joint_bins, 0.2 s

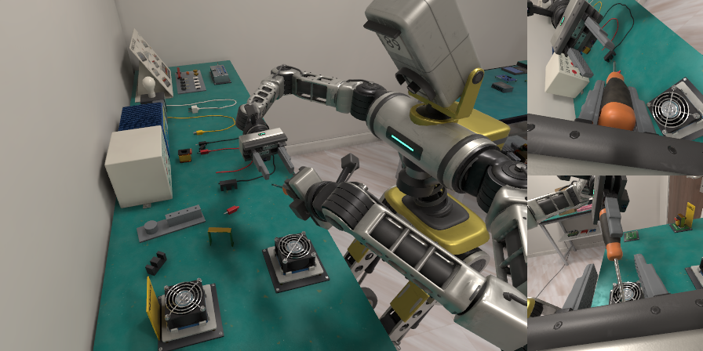R joints 91 64 -91 114 -17 41 -77, 399 -68 240, 0 98 -20, 100 0 0, 50. L joints 86 50 -72 113 -57 52 -99, 399 19 241, 0 -87 -50, -43 45 -78, 29. Torso joints 367. Base. Camera 649 517 694, -28 -76 -59, -93 37 -3

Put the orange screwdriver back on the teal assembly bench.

122 121 127 130 126 119 125 72 128 128 128 128 128 128 128 1 128 128 128 128
